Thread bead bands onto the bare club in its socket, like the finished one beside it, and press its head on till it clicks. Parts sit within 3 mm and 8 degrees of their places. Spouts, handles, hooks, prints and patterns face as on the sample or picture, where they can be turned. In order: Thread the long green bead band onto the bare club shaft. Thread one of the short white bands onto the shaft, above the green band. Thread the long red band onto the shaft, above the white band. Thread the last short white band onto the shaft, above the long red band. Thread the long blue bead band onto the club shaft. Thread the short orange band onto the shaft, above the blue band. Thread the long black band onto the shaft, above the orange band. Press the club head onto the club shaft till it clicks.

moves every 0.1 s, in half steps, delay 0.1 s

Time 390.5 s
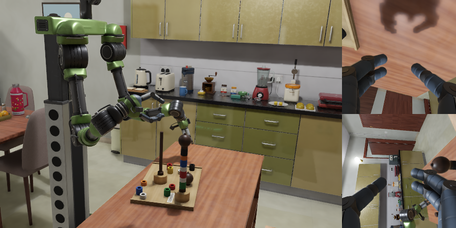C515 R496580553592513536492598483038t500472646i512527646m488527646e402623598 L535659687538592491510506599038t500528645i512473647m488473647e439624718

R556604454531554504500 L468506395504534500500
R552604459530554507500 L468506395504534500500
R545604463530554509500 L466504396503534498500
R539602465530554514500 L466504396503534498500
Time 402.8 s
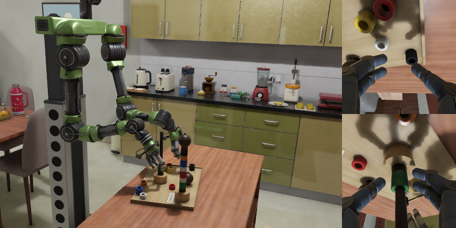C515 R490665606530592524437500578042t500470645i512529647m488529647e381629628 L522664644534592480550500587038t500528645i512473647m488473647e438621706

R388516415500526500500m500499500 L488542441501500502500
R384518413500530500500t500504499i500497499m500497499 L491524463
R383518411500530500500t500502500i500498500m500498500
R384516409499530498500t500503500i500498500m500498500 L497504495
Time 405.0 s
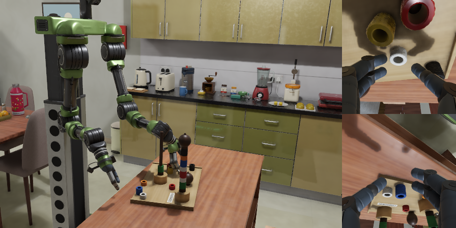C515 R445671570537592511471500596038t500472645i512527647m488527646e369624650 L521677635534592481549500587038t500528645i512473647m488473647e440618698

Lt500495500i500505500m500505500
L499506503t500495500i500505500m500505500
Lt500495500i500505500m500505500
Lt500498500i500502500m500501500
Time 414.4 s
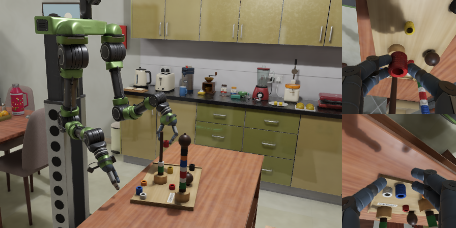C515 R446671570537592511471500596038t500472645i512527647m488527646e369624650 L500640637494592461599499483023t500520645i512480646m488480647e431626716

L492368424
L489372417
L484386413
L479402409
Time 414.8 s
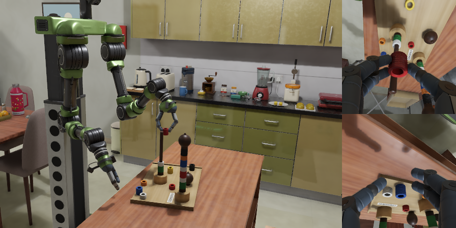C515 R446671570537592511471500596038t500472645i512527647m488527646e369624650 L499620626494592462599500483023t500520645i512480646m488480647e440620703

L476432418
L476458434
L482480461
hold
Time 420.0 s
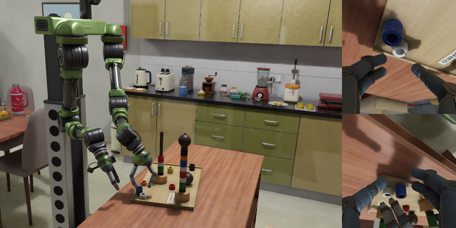C515 R446671569537592511471500596038t500472645i512527647m488527646e369624650 L476671569508589455598500518039t500529645i512473646m488473647e431605673

hold
hold
hold
L500508500
L500518500499500498500
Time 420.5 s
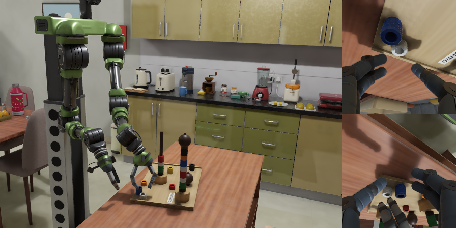C515 R445671570537592511471500596038t500472645i512527647m488527646e369624650 L477671569508589455598500518039t500529645i512473646m488473647e431604672

L500534500
L498544501
L498546501
L497538502t500496500i500504500m500504500
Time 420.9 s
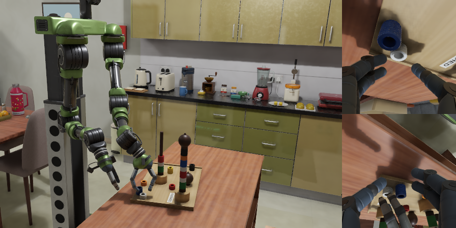C515 R445671570537592511471500596038t500472645i512527647m488527646e369624650 L477675568509589455598500518039t500529645i512473646m488473647e432603671

L498524501t500490500i500510500m500505500
L498514501t500495500i500505500m500505500
L499506503t500495500i500505500m500505500
Lt500500499i500499500m500505500
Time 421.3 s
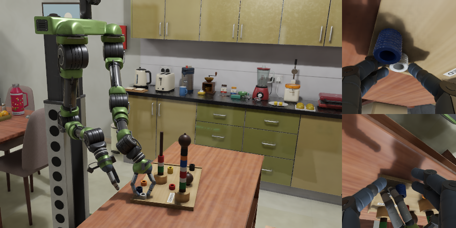C515 R446671570537592511471500596038t500472645i512527647m488527646e369624650 L477681568509589454598500518027t500522646i512479647m488477647e432600668

Lt500498499i500502499m500501499
L499496503t500495499i500504499m500502499
L500482504t500495499
L502462506t500495499i500505499m500503499
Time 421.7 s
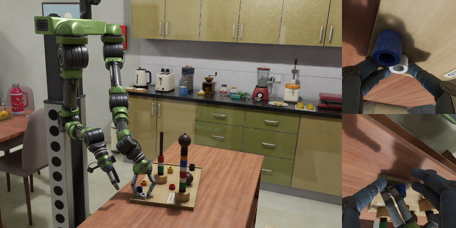C515 R445671570537592511471500596038t500472645i512527647m488527646e369624650 L477681568509589455598500518025t500521645i512479646m488480646e432600668

L510428515498504501500
L516398528498508501500t500494498i500506498m500504499
L524374541500512500500
L528364554500516500500
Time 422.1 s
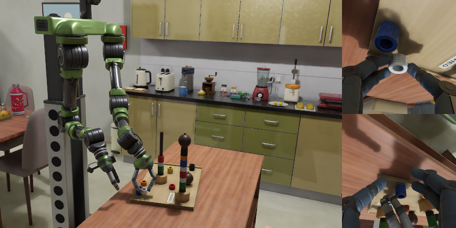C515 R445671570537592511471500596038t500472645i512527647m488527646e369624650 L478675569508589454598500517024t500520645i512479646m488480646e432605673

L532360560500518500500t500493498i500507498m500505499
L530360564500518500500i500508498
L532360568500518500500
L528360570500518500500
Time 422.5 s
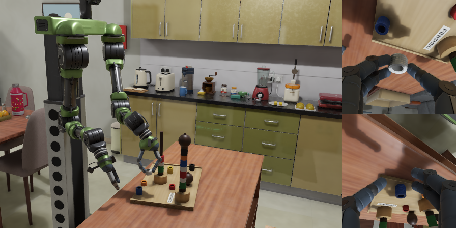C515 R446671570537592511471500596038t500472645i512527647m488527646e369624650 L482655576504589454600500510023t500520645i512480646m488480646e433612683

L528362572500518500500
L527362575500518500500
L528366580500518500500
L528372584500518500500
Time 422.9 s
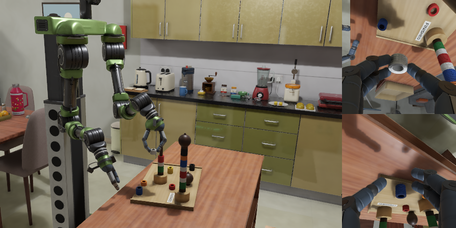C515 R445671570537592511471500596038t500472645i512527647m488527646e369624650 L487631588500589453600500499023t500520645i512480646m488480646e435614687

L531384592500518500500
L530400595500518500500
L529428586500516500500
L524456570500514500500
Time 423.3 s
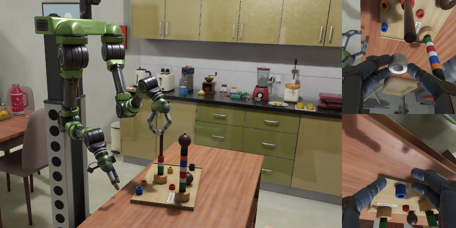C515 R446671570537592511471500596038t500472645i512527647m488527646e369624650 L492613601495588454599500490023t500520645i512480646m488480646e440613689

L516480547
hold
hold
hold
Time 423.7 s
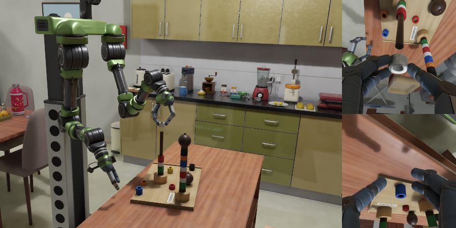C515 R446671570537592511471500596038t500472645i512527647m488527646e369624650 L495608610493588454599500484023t500520645i512480646m488480646e443614692

hold
L498510504
L498522504
L496534505
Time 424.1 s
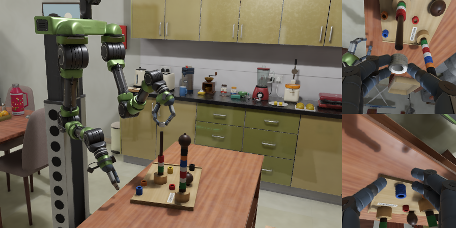C515 R445671570537592511471500596038t500472645i512527647m488527646e369624650 L495608610492588454599500484023t500520645i512480646m488480646e443614692

L498538504
L498538504
L498540504
L498552504
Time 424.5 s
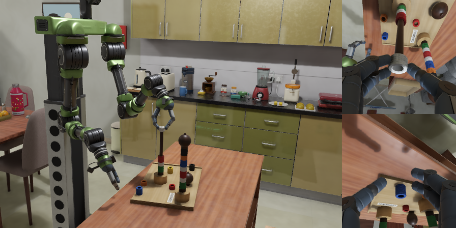C515 R445671570537592511471500596038t500472645i512527647m488527646e369624650 L495614610492589454599500484023t500520645i512480646m488480646e441616695

L499570503
L498594504
L498612501
L497618502
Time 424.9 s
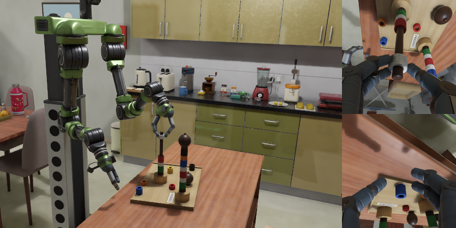C515 R446671570537592511471500596038t500472645i512527647m488527646e369624650 L495625610492589454599500484023t500520645i512480646m488480646e439618699

L497614502
L498590504
L498566504t500495499i500506498m500504499
L499538503t500498500i500502500m500501500
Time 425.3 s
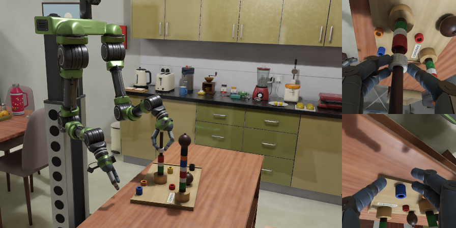C515 R446671570537592511471500596038t500472645i512527647m488527646e369624650 L495642610492589454599500484023t500520645i512480646m488480646e435622704

Lt500501500i500499500m500499500
L498508501t500502500i500498500m500498500
Lt500503500i500497500m500496500
Lt500504500i500496500m500495500
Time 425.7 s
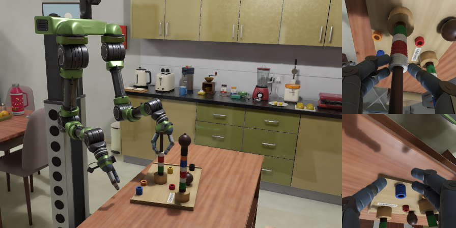C515 R446671570537592511471500596038t500472645i512527647m488527646e369624650 L495646610492588454599500484027t500522645i512478647m488479646e434622706

Lt500507500i500493500m500493500
Lt500506500
hold
R501498502 L499496506t500502500m500498500
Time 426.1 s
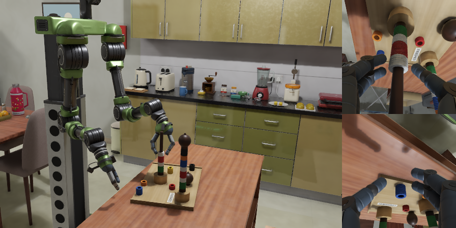C515 R446671570537592511471500596038t500472645i512527647m488527646e369624650 L495646610492588454599500484040t500529645i512472647m488472647e434622706

R512498504500496500500 L500494514
R529498508500490500500 L501492528
R557498515500478500500 L506500542502498499500
R586498523499468498500 L513512556503496501500
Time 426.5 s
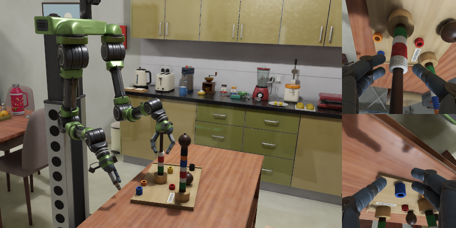C515 R448671570537592512468500595038t500472645i512527647m488527646e369625649 L495645612493588454599500484042t500530645i512471647m488471647e433623706

R607498529501460497500 L533532566504494500500
R612500530502458499500 L557548573504492500500i500501500
R597498525502464499500 L578558573506490498500t500496499i500503499m500503499
R574498519500472500500 L593560573506488498500t500498500i500502500m500502500
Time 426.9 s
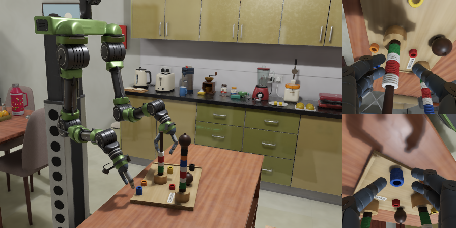C515 R463671574534592520450500587038t500472645i512527647m488527646e373627639 L501650622494589456599500487042t500530645i512471647m488471647e432624711

R544498512 L603556571506488498500t500497500i500502500m500502500
L608552571504488500500t500501500i500500501
R506498506 L609550572504490500500t500501500
L607550574504490500500
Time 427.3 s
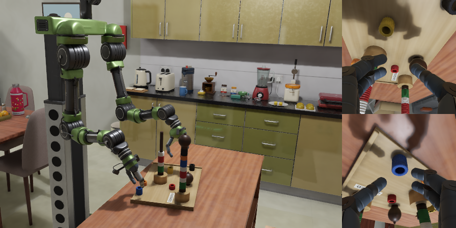C515 R471671576532592523442500582038t500472645i512527647m488527646e377628634 L517659632497591458600500493038t500528645i512473647m488473646e436624713

R499498503 L603552574504490500500i500500499
L593552571504490500500
L572546560503490498500
L549536547503492498500
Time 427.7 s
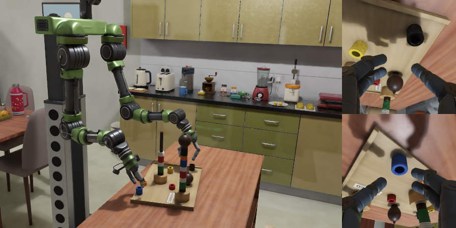C515 R471671576532592523442500582038t500472645i512527647m488527646e377628634 L532667643498592460600501498038t500528645i512473646m488473646e443622713

L526522529
L511510514
hold
hold
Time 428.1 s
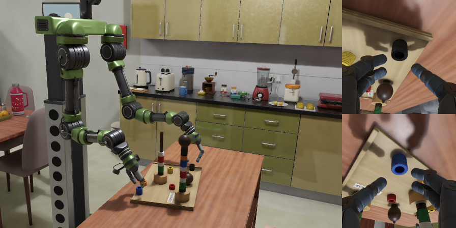C515 R471671576532592523442500582038t500472645i512527647m488527646e377628634 L537671648500592461600500500038t500528645i512473646m488473646e445621714

hold
R498516501
R498532501
R498546501
R497546499t500504500i500495499m500497500
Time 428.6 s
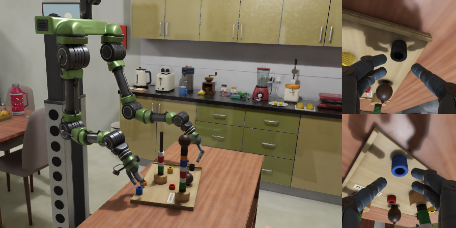C515 R471673576532592523442500582038t500472645i512527647m488527646e377628634 L537671648500592461600500501038t500528645i512473646m488473646e445621714

R497536499t500510500i500494499m500490500
R498522501t500505500i500494499
Rt500505500i500495500m500496500
Rt500501500i500496500m500501500
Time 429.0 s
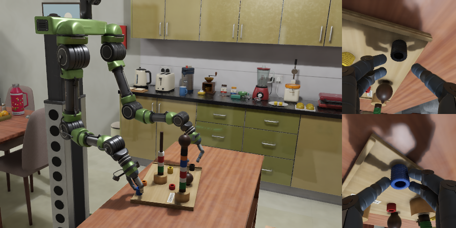C515 R471679576532592523442500582026t500478646i512522646m488520646e377628634 L537671648500592461600500501038t500528645i512473646m488473646e445621714

Ri500501500m500499500
R498498501t500504499i500499500m500495499
R499484503t500506498i500497499m500493498
R502466506500498500500m500495499
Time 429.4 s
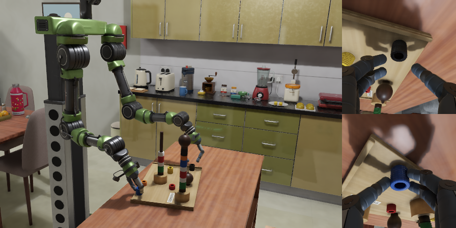C515 R471679576532592523442500582024t500479646i512521646m488520647e377628634 L537671648500592461600500501038t500528645i512473646m488473646e445621714

R511432517t500506498i500496499m500494499
R518402529
R529378541500496500500
R534366549i500496499m500494498
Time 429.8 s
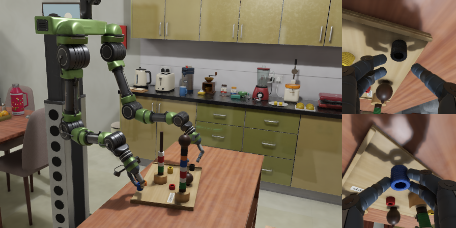C515 R472672577532592523442500581023t500480645i512520646m488520647e377628633 L537671648500592461600500501038t500528645i512473646m488473646e445621714

R538362554500496500500
R536360555500496500500t500506498i500495499m500493498
R535360554500494500500t500507498m500492498
R535358554t500508497i500494498m500492497
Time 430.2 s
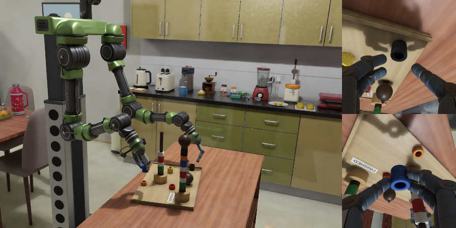C515 R477654584531592523440500580022t500480645i512520646m488519647e381629630 L537671648500592461600500501038t500528645i512473646m488473646e445621714

R534358552502494499500
R534358552i500495498
R535360554502494499500
R537364557t500505499i500497499m500494498
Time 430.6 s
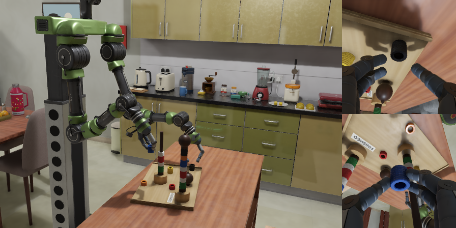C515 R483633592531592524438501579022t500480645i512519646m488519646e391629624 L537671648500592461600500501038t500528645i512473646m488473646e445621714

R541380564501494502500
R545400569
R542432565500496500500
R534460556500496500500
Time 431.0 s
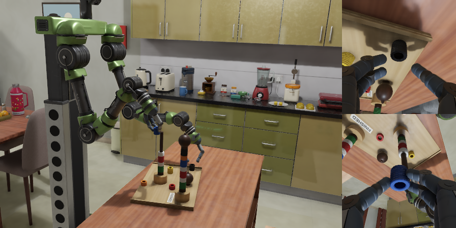C515 R490611601530592525436500577022t500480645i512520646m488519646e408626619 L537671648500592461600500501038t500528645i512473646m488473646e445621714

R522480538
R511490521502498499500
R503496508
L498498501
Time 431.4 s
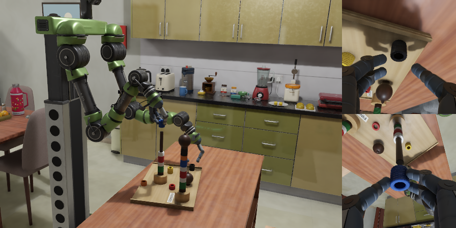C515 R494606608530592525435500576022t500480645i512520646m488519646e415624620 L537671648500592461600500501038t500528645i512473646m488473646e445621714

hold
hold
R497512502
R497524502
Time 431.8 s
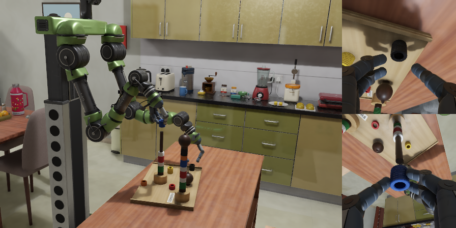C515 R494606609530592526435500576022t500480645i512520646m488519646e415624620 L537671648500592461600500501038t500528645i512473646m488473646e445621714

R495536503
R495540503
R497542502
R498548501
